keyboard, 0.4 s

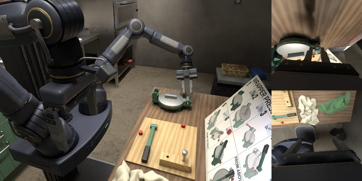R -129 264 305, 0 100 0, -31 0 -95, 110. L 281 490 839, 0 80 -60, 93 -21 -28, 27. Base. Camera 562, -1 50 87, 100 1 0

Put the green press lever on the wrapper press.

L> a26 r35 s24 e18 l7 z19
